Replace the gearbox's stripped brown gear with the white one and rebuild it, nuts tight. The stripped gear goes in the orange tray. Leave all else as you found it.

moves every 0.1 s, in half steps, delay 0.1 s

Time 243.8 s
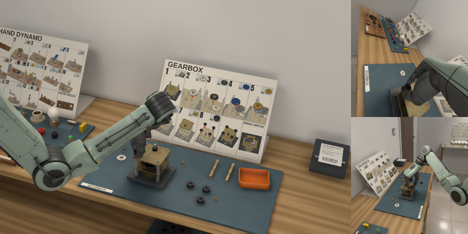C532 R483741581499600501460498592009t518537648i521576650m509554576r487552568e427715521

R498500499
hold
hold
R500496500
R503488499
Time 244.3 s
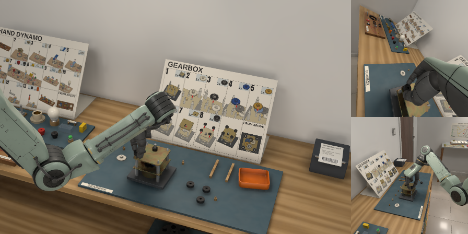C532 R482741581499600501460498592009t518536648i522575650m509554576r487552568e427715521

R507484497500504500500t503514496
R514488492500512500500
R528494484500522500500
R541498478500534500500
R551500472501544498500
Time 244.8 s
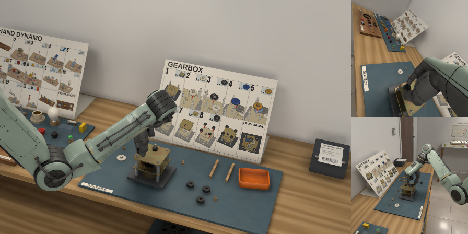C532 R486738579499600501469499595009t519536648i522575650m509554576r487552568e428715520

R559500467501550498500
R552498471501546498500
R541500478499538497500
R531506483498528499500
R527512486500520500500
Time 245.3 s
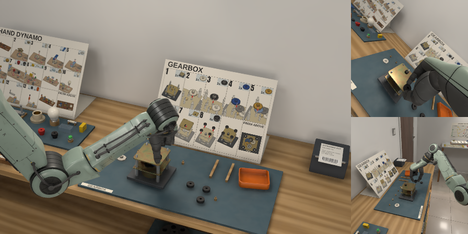C532 R500738571500600502510498599009t519536648i522575650m509554576r487552568e427716515

R527518486501522498500
R528526484499532497500
R532536482499542497500
R540546480501550498500
R545552475501554498500
